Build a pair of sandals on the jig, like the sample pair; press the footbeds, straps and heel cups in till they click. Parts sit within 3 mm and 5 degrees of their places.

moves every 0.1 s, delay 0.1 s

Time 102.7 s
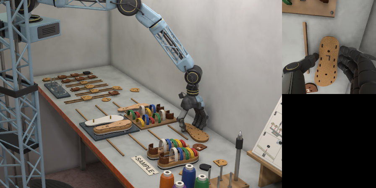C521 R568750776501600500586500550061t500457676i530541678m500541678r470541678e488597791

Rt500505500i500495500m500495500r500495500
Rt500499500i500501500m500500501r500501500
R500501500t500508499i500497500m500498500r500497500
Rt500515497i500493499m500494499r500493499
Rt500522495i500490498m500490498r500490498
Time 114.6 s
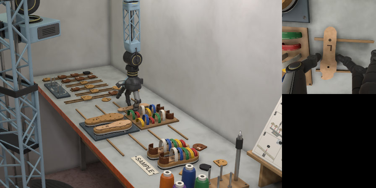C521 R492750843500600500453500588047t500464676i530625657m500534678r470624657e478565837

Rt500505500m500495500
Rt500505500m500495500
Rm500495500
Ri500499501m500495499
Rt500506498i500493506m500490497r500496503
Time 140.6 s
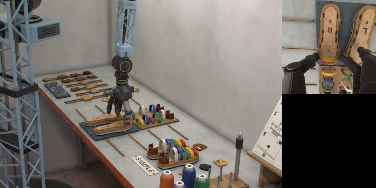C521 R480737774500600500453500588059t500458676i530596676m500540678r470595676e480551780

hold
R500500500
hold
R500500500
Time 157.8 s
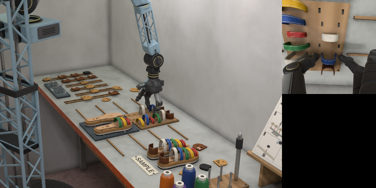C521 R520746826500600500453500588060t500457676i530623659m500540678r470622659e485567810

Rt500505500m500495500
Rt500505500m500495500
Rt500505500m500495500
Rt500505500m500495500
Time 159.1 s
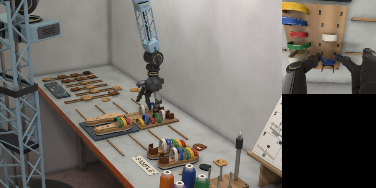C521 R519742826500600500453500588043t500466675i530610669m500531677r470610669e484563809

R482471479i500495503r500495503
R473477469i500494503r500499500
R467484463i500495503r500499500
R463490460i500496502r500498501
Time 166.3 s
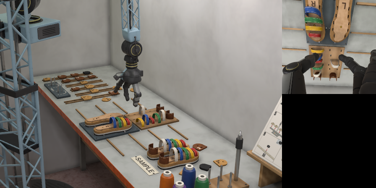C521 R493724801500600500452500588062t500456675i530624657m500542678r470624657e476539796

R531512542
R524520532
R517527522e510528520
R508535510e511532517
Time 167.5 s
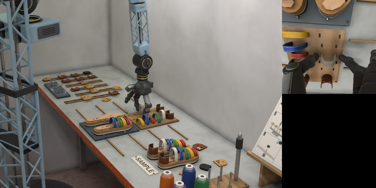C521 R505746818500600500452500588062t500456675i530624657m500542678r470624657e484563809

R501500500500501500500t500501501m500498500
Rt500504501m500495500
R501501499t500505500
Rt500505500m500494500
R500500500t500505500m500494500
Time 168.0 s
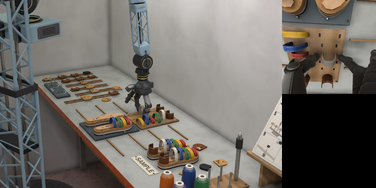C521 R505746818500600500453500588056t500459676i530624657m500538678r470624657e484563809

Rt500505500m500494500
Rt500505500m500494500
Rt500505500m500494500
Rt500501500m500499500
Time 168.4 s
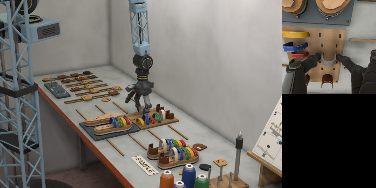C521 R505746818500600500453500588044t500464676i530624657m500531678r470624657e484563809

Rt500513496i500497503m500480493r500497503
Rt500526491i500493506m500461483r500493506
Rt500535486m500450473
Ri500492506r500492506
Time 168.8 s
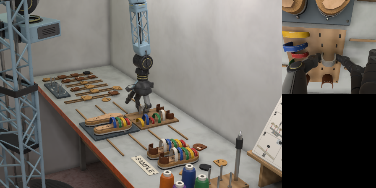C521 R505746818500600500453500588039t500467675i530619662m500529678r470619662e484563809

R500499500t500535486i500492506m500450474r500492506
R500494500t500534486i500492506r500492506
R499488499i500492505r500492505
R497479496i500492505r500492505
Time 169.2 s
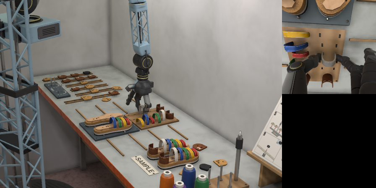C521 R505744818500600500453500588038t500467675i530610669m500529678r470610669e484561809

R493472491i500493504m500450473r500492505
R483470480i500492504r500492505
R474473469
R468479461i500494503r500497501
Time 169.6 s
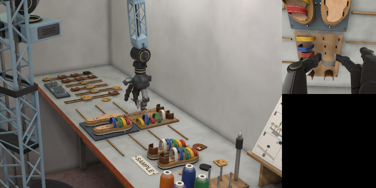C521 R501735812500600500453500588038t500467675i530601673m500529678r470601674e481552806

R466484459i500494502
R465487457
R465487458r500497501
R465487458
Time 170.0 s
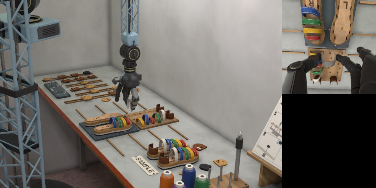C521 R486727794500600500453500588038t500467675i530594676m500529678r470598675e478542794

R466488458r500496502
R465489458
R465490457
R467495459e495497471
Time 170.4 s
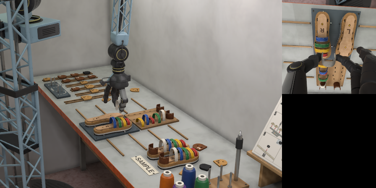C521 R474723778500600500453500588038t500467675i530594676m500529678r470595676e475538786

R470503463e499505474
R479515475e506518484
R489525487e511528493
R496530496
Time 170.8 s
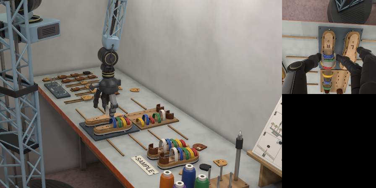C521 R464727765500600500453500588038t500467675i530594676m500529678r470594677e476543775

R499529499
R500519500
R500509500
R501502500
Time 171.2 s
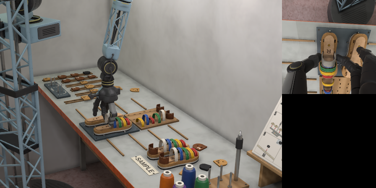C521 R463736765500600500453500588038t500467675i530594676m500529678r470594677e480552776

hold
hold
hold
R499500500
hold
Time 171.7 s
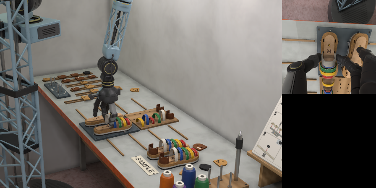C521 R463736765500600500453500588038t500467675i530594676m500529678r470594677e480552777

hold
hold
R500502501
R499505501500499500500
R499507500
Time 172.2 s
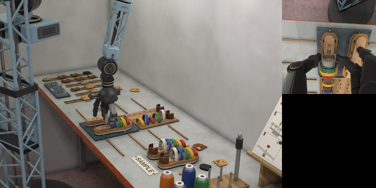C521 R463736765500600500453500588038t500467675i530594676m500529678r470594677e480553777

R500506500
R500507500
R500509500
R500512500
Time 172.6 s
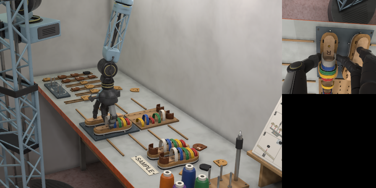C521 R463739765500600500452500588038t500467675i530594676m500529678r470594677e481556778

R500513500
R500516500
R500518500
R500518500
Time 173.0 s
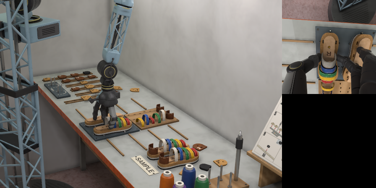C521 R463741765500600500452500588038t500468674i530594676m500529676r470594677e482558778

Rm500450476
hold
hold
R500510501t500528491i500500501m500454481
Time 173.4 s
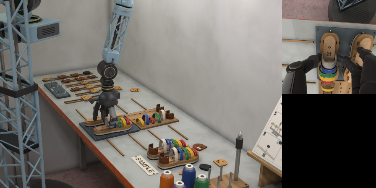C521 R463741764500600500452500588038t500469673i530594676m500530676r470595676e482558778

R500503501t500526492m500457483
R500499501t500524493m500460485
R500496500t500523494m500462486
R500496500t500523493m500464486
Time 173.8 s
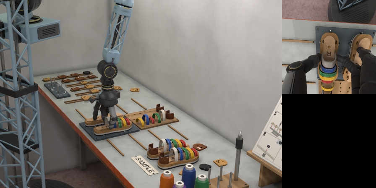C521 R463740765500600500452500588039t500467674i530595676m500529677r470595676e482557778

Rt500523493m500465486
Rt500522493m500466487
hold
Rm500467487
hold
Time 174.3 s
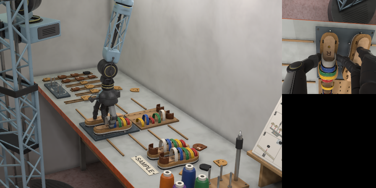C521 R463739765500600500452500588039t500467675i530595677m500529677r470595676e482556778

Rm500467488
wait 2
R500501500t500511497m500483495
R500502500t500499500m500499500
Rm500500499
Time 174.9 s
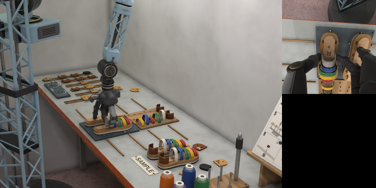C521 R463740765500600500452500588040t500467675i530595677m500530678r470595676e482557778

Rm500500499
Rt500499500m500500499
Rm500501500
R500498500t500495500i500502499m500504500r500502499
R500494500t500492500i500516491m500508500r500516492
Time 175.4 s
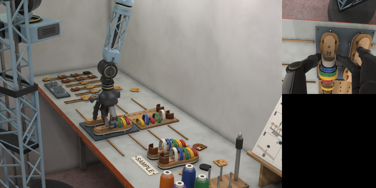C521 R463740765500600500452500588045t500464675i530595677m500532677r470595676e482556778

R499480500t500494500i500520488m500506500r500522487
R500467500t500497501i500519488r500520487
R503461503t500500501i500514490m500501501r500511492
R508465508i500510492r500509493
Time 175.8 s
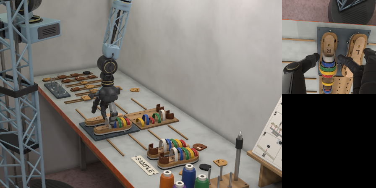C521 R463731765500600500452500588057t500458676i530615665m500539677r470615665e477545777

R519475519i500507494r500507493
R531484529i500505496r500505496
R538493537r500504497
R541498539
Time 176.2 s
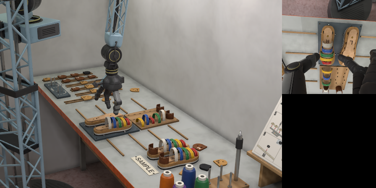C521 R472721773500600500452500588057t500459676i530624657m500539678r470624658e474536782

R541501539
R541502539r500501499
R540503539
R541503539
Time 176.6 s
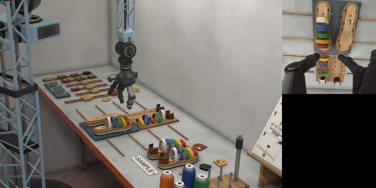C521 R486721787500600500452500588057t500459676i530625657m500539678r470623659e475536787

R541502538e505509520
R541502538e506510521
R540502540e506511520
R541502539500501499500e506513517
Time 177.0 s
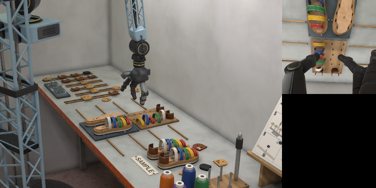C521 R503722803500600500452500588057t500459676i530625657m500539678r470623658e477540795

R541503538
R541503539
R540506538
R538511536
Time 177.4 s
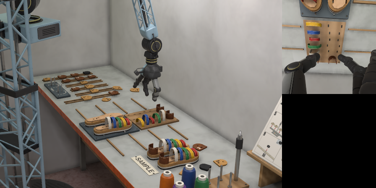C521 R519724819500600500453500588057t500459676i530625657m500539678r470623658e479546801

R529519528
R520527519
R510537509
R503542503
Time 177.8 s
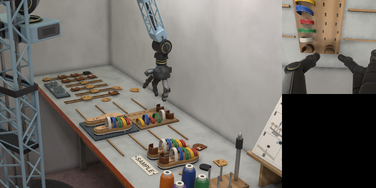C521 R531732832500600500453500588057t500459676i530625657m500539678r470623658e484562808

R499538500
R499527499
R500514499
R500506499
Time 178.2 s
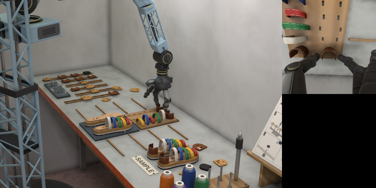C521 R532746832500600500453500588057t500459676i530625657m500539678r470623658e486572809

hold
hold
hold
R499500500t500502500m500498500r500501499
R498500501t500505500m500494500
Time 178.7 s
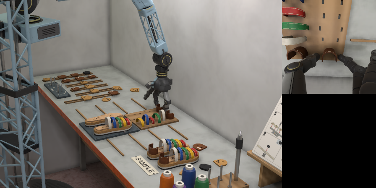C521 R532747832500600500453500588057t500459676i530625657m500539678r470623658e486573809

Rt500505500
Rt500505500m500494500r500502498
Rt500506500m500494500
Rt500506500m500494500
